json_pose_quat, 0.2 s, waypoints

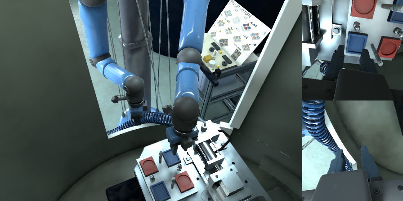R 314 -171 372, 0 0 -100, 94 -34 0, 32. L 575 -113 499, 1 -1 -100, -7 -100 1, 32. Base. Camera 894 -363 1252, -58 26 -78, 41 91 0
{"right": {"position": [0.314, -0.171, 0.372], "rotation": [0.000, 0.820, 0.572, 0.000], "gripper": 0.032}, "left": {"position": [0.575, -0.113, 0.499], "rotation": [0.005, 0.999, -0.033, 0.008], "gripper": 0.032}, "base": [0.000, 0.000, 0.000]}

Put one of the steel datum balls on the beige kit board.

{"left": {"position": [0.602, -0.120, 0.478], "rotation": [0.000, 1.000, -0.018, 0.001]}}
